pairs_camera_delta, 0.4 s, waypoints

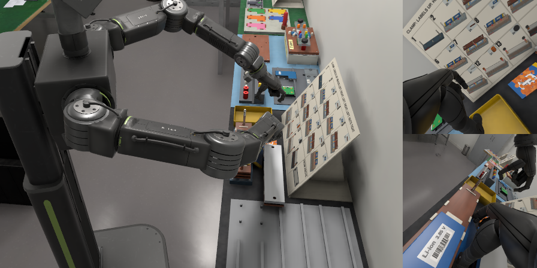R 177 52 1301, -11 77 63, 15 -62 77, 81, tips 9 -7 104, 17 87 105, 4 85 106, -11 82 102, -23 81 89. L 251 -121 1413, 1 77 63, -99 -6 9, 35, tips 13 -7 94, 13 -72 95, 5 -36 62, -8 -33 55, -18 -33 50. Base. Camera 899, -1 -78 -63

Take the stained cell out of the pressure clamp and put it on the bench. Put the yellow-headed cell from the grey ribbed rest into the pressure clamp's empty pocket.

R: position x=+8 y=-2 z=-2 rotation rx=+0.1 ry=+0.0 rz=+0.0 grip=-1 thumb thumb_x=+4 thumb_y=-13 thumb_z=-6 index index_x=+0 index_y=+9 index_z=-4 middle middle_x=+0 middle_y=+10 middle_z=-4 ring ring_x=+0 ring_y=+14 ring_z=-3 little little_x=-1 little_y=+13 little_z=-8 | L: position x=+0 y=+0 z=+0 rotation rx=+0.1 ry=+0.0 rz=+0.0 grip=+1 thumb thumb_x=+0 thumb_y=+0 thumb_z=+1 middle middle_x=+0 middle_y=+0 middle_z=+0 ring ring_x=+0 ring_y=+0 ring_z=+0 little little_x=+0 little_y=+0 little_z=+0 | base forward=+0 left=+0 turn_left=+0.0
